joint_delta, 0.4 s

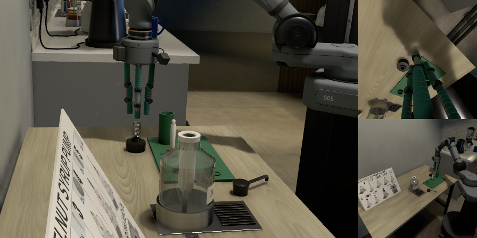R joints 60 7 39 96 -13 52 -22, 297 -501 85, 0 0 -100, -85 -53 0, 38. Torso joints 705. Base. Camera 1375 235 467, -83 -47 -29, -50 86 5

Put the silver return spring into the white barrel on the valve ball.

R498502507504502485506500 B500500500
